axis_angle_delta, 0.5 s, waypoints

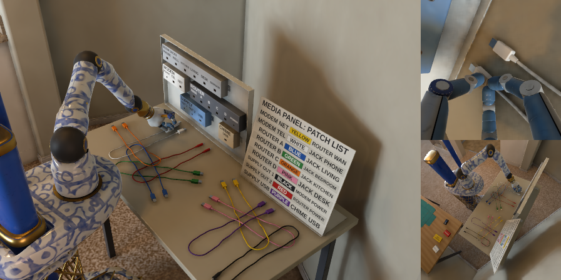R 673 160 797, 67 -18 -72, -70 19 -69, 6, tips 0 -19 147, 7 0 142, -7 0 141. Base. Camera -570 -1078 2030, 62 50 -60, 63 -78 0

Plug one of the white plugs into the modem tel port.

position: 0.0 0.1 0.0; gripper: 0.5; thumb: 0.0 0.1 -0.1; index: -1.2 -0.2 -0.7; middle: 1.3 -0.3 -0.8
base: 0.0 0.0 0.0
